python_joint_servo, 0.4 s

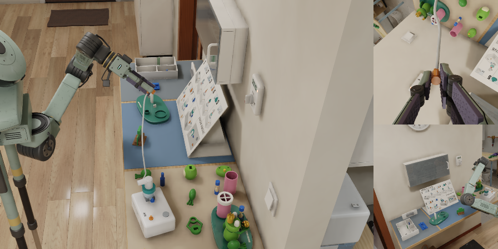R joints -55 113 32 109 82 86 99, 647 -117 438, 74 -43 -52, 9 83 -56, 13. Torso joints 586. Base. Camera 423 -1437 1333, 21 76 -62, 97 -24 4
arm.servo_j([-0.966, 1.972, 0.554, 1.897, 1.438, 1.509, 1.728])
arm.gripper.move(0.013)
torso.move(0.586)
base.move(0.000, 0.000, 0.000)

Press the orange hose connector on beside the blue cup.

arm.servo_j([-0.971, 1.936, 0.590, 1.972, 1.388, 1.557, 1.896])
arm.gripper.move(0.000)
